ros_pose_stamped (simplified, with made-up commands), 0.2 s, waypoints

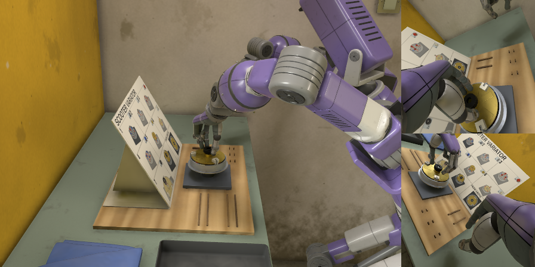R 472 -271 149, 1 1 -100, 82 57 1, 14, tips 15 26 125, 15 67 125, 6 43 75, -10 40 66. L 531 -17 115, 0 0 -100, -59 81 0, 38, tips 15 -20 124, 24 -73 125, 6 -73 125, -10 -41 66. Base. Camera 440 1114 657, 9 -91 -40, -99 -11 2
right_pose: {position: {x: 0.4717, y: -0.2712, z: 0.1490}, orientation: {x: 0.461, y: 0.887, z: 0.004, w: 0.002}}
right_gripper: {position: 0.0140}
right_thumb: {thumb_x: 0.0147, thumb_y: 0.0262, thumb_z: 0.1248}
right_index: {index_x: 0.0152, index_y: 0.0669, index_z: 0.1252}
right_middle: {middle_x: 0.0064, middle_y: 0.0435, middle_z: 0.0745}
right_ring: {ring_x: -0.0100, ring_y: 0.0401, ring_z: 0.0657}
left_pose: {position: {x: 0.5309, y: -0.0171, z: 0.1146}, orientation: {x: -0.308, y: 0.951, z: 0.002, w: 0.001}}
left_gripper: {position: 0.0375}
left_thumb: {thumb_x: 0.0151, thumb_y: -0.0202, thumb_z: 0.1243}
left_index: {index_x: 0.0242, index_y: -0.0729, index_z: 0.1253}
left_middle: {middle_x: 0.0063, middle_y: -0.0726, middle_z: 0.1249}
left_ring: {ring_x: -0.0104, ring_y: -0.0405, ring_z: 0.0659}
base: {forward: 0.0000, left: 0.0000, turn_left: 0.000}

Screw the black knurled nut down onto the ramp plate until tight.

right_pose: {position: {x: 0.4717, y: -0.2709, z: 0.1484}, orientation: {x: 0.466, y: 0.885, z: 0.003, w: 0.002}}
right_thumb: {thumb_x: 0.0154, thumb_y: 0.0263, thumb_z: 0.1247}
right_index: {index_x: 0.0150, index_y: 0.0669, index_z: 0.1260}
right_middle: {middle_x: 0.0063, middle_y: 0.0435, middle_z: 0.0738}
right_ring: {ring_x: -0.0100, ring_y: 0.0401, ring_z: 0.0658}
left_pose: {position: {x: 0.5302, y: -0.0160, z: 0.1148}, orientation: {x: -0.425, y: 0.905, z: 0.002, w: 0.001}}
left_gripper: {position: 0.0377}
left_thumb: {thumb_x: 0.0151, thumb_y: -0.0200, thumb_z: 0.1243}
left_middle: {middle_x: 0.0063, middle_y: -0.0726, middle_z: 0.1248}
left_ring: {ring_x: -0.0104, ring_y: -0.0405, ring_z: 0.0644}
base: {forward: 0.0000, left: -0.0004, turn_left: 0.000}
